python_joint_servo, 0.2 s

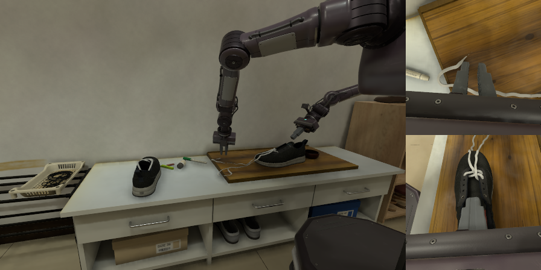R joints 69 36 -100 82 -33 25 -138, 490 -2 556, -8 76 -64, 100 10 0, 0. L joints 76 51 -119 72 -27 2 -90, 577 348 465, 35 -15 -92, -42 -91 -1, 13. Torso joints 471. Base. Camera -331 704 808, 94 -25 -25, -25 -97 2
right.servo_j([1.204, 0.630, -1.750, 1.428, -0.573, 0.443, -2.406])
right.gripper.move(0.000)
left.servo_j([1.329, 0.894, -2.080, 1.255, -0.463, 0.042, -1.567])
left.gripper.move(0.013)
torso.move(0.471)
base.move(0.000, 0.000, 0.000)

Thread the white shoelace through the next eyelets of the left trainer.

right.servo_j([1.205, 0.630, -1.750, 1.428, -0.574, 0.444, -2.406])
right.gripper.move(0.001)
left.servo_j([1.323, 1.059, -2.099, 1.485, -0.367, -0.119, -1.509])
